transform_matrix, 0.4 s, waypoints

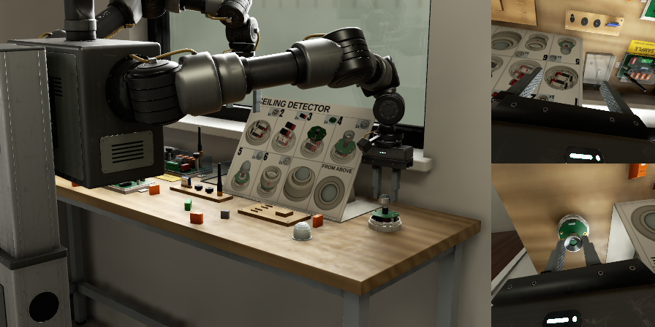R 648 -330 81, 0 0 -100, -23 97 0, 33. L 607 152 248, 0 0 -100, 0 100 0, 110. Base. Camera -606 -1326 526, 62 75 -23, 77 -64 -1
right matrix: -0.974 -0.228 -0.001 0.648 -0.228 0.974 0.001 -0.330 0.000 0.001 -1.000 0.081; gripper: 0.033
left matrix: -1.000 0.000 0.000 0.607 0.000 1.000 0.001 0.152 0.000 0.001 -1.000 0.248; gripper: 0.110
base: 0.000 0.000 0.000

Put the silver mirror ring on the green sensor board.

right matrix: -0.974 -0.227 -0.002 0.649 -0.227 0.974 -0.001 -0.329 0.002 -0.001 -1.000 0.076; gripper: 0.028
left matrix: -1.000 0.000 0.000 0.607 0.000 1.000 0.000 0.152 0.000 0.000 -1.000 0.248
